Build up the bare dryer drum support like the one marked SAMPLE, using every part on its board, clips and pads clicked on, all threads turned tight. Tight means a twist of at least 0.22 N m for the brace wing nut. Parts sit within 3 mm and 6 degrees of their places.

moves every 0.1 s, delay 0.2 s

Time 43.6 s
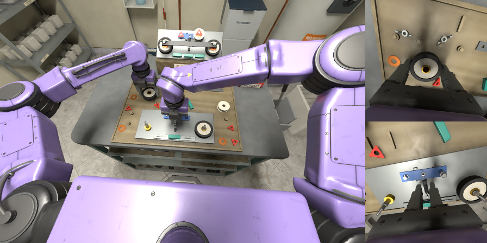C561 R496622321500600500600500494021e572537301 L460628362500600500600500493075e400570304 E504561

R571480472 L505465429499504501500
R576490470 L506468427499504501500
R576500469499501500500 L506477427
R573510470 L505485429498503500500
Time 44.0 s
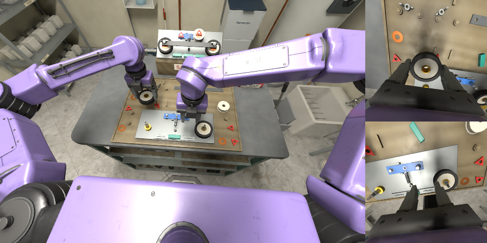C561 R512612315500600500600500494043e589531293 L462615345500600501600500490075e392564298 E504561

R563525473 L504493440e488494484
R550537478 L503497453e490499488
R535540485 L501500471
R522536491
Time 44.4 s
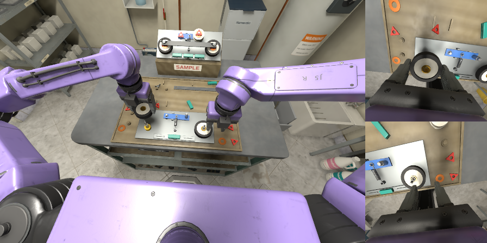C561 R535613307499600500600501493043e611534279 L463609324500600500599500487075e386560291 E504561

R512524495 L500500494
hold
hold
hold
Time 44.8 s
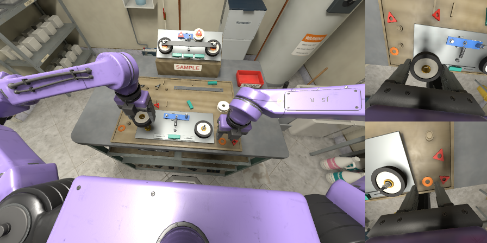C561 R545625302499600499600500493043e618539275 L464609316500600499599500487075e385560289 E504561

hold
hold
hold
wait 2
R500508500 L500505500
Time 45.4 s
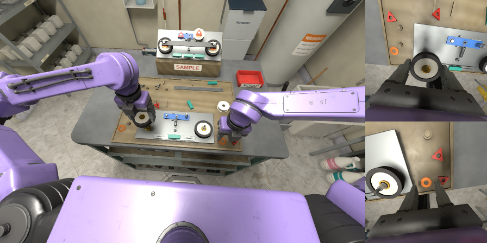C561 R545626302500600499600500493043e618540275 L464609316500600499599500487075e385560289 E504561

R500516500 L500510500
R501522500 L500513500
R501523500 L500514500
R500518500 L500517500
R500512500 L500521500
